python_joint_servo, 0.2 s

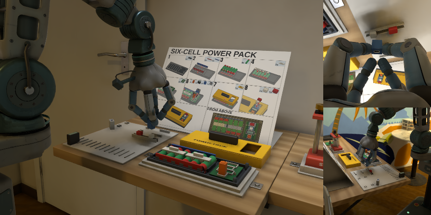R joints 31 0 2 123 1 41 -43, 509 -279 874, 20 -14 -97, 97 20 17, 21, tips 0 -25 156, 23 0 156, 0 15 153, -15 0 152. Torso joints 490. Base. Camera -248 -485 1095, 94 23 -24, 24 -97 2
arm.servo_j([0.544, 0.001, 0.032, 2.152, 0.024, 0.710, -0.747])
arm.gripper.move(0.021)
arm.move_thumb(0.000, -0.025, 0.156)
arm.move_index(0.023, 0.000, 0.156)
arm.move_middle(0.000, 0.015, 0.153)
arm.move_ring(-0.015, 0.000, 0.152)
torso.move(0.490)
base.move(0.000, 0.000, 0.000)

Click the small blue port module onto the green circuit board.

arm.servo_j([0.660, 0.023, 0.038, 2.142, -0.041, 0.722, -0.888])
arm.gripper.move(0.006)
arm.move_thumb(0.000, -0.019, 0.154)
arm.move_index(0.015, 0.000, 0.152)
arm.move_middle(0.000, 0.016, 0.153)
